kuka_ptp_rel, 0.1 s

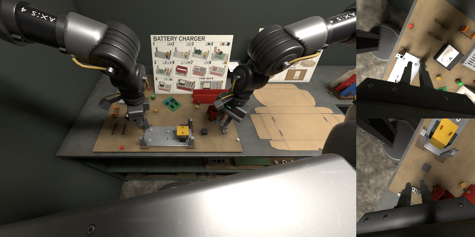R joints 121 43 -120 141 -59 13 63, 352 -237 122, -9 15 -99, 84 54 0, 23. L joints 118 6 -111 117 -69 20 112, 420 88 134, -1 13 -99, 100 7 0, 19. Torso joints 718. Base. Head -11 55. Camera 120 -14 543, 56 -11 -82, -19 -98 0

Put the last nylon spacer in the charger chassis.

R: PTP_REL {A1 -0.63, A2 2.21, A3 -1.34, A4 -0.66, A5 -1.26, A6 1.27, A7 -10.94}
L: PTP_REL {A1 0.50, A2 1.91, A3 -1.21, A4 -2.62, A5 0.36, A6 0.60, A7 -4.40}
L: GRIP(19.6)
